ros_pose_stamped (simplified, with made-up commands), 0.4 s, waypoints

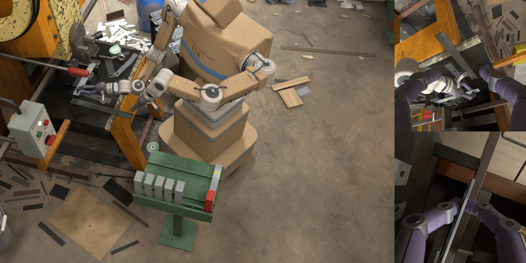R 559 -438 36, 75 -66 -7, 24 17 95, 0, tips 0 -4 145, 0 9 145. L 461 -66 174, 13 -46 -88, 99 11 9, 46, tips 0 32 146, 0 -31 146. Base. Camera 1111 885 1655, -42 -37 -83, -71 70 5
right_pose: {position: {x: 0.5595, y: -0.4375, z: 0.0362}, orientation: {x: 0.615, y: 0.397, z: 0.188, w: 0.655}}
right_gripper: {position: 0.0000}
right_thumb: {thumb_x: 0.0000, thumb_y: -0.0042, thumb_z: 0.1452}
right_index: {index_x: 0.0000, index_y: 0.0088, index_z: 0.1450}
left_pose: {position: {x: 0.4607, y: -0.0660, z: 0.1745}, orientation: {x: 0.655, y: 0.714, z: -0.128, w: 0.210}}
left_gripper: {position: 0.0460}
left_thumb: {thumb_x: 0.0000, thumb_y: 0.0317, thumb_z: 0.1462}
left_index: {index_x: 0.0000, index_y: -0.0309, index_z: 0.1463}
base: {forward: 0.0000, left: 0.0000, turn_left: 0.000}

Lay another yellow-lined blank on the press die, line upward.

right_pose: {position: {x: 0.5637, y: -0.4597, z: 0.0282}, orientation: {x: 0.611, y: 0.401, z: 0.200, w: 0.653}}
right_thumb: {thumb_x: 0.0000, thumb_y: 0.0226, thumb_z: 0.1276}
right_index: {index_x: 0.0000, index_y: -0.0288, index_z: 0.1185}
left_pose: {position: {x: 0.4605, y: -0.0658, z: 0.1745}, orientation: {x: 0.655, y: 0.714, z: -0.128, w: 0.210}}
left_gripper: {position: 0.0467}
left_thumb: {thumb_x: 0.0000, thumb_y: 0.0323, thumb_z: 0.1456}
left_index: {index_x: 0.0000, index_y: -0.0306, index_z: 0.1462}
